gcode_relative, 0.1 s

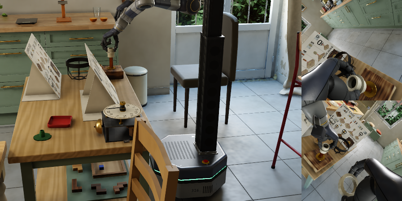R 414 -158 1091, 0 0 -100, 94 34 0, 53, tips 15 10 124, 24 78 125, 6 78 125, -10 43 56, -22 42 50. L 506 36 970, -1 1 -100, -93 36 1, 32, tips 15 -23 124, 24 -70 125, 6 -70 124, -9 -41 58, -21 -40 53. Base. Camera 577 2427 1576, -12 -92 -36, -99 13 1

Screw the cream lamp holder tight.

T1 G91 G1 X0.0 Y0.0 Z0.0 A0.0 B0.0 C0.0 S37.9
T2 G91 G1 X0.0 Y0.0 Z0.0 A0.0 B0.0 C-5.8 S17.2
T2 M100 (ring) -0.4 -0.8 -1.0
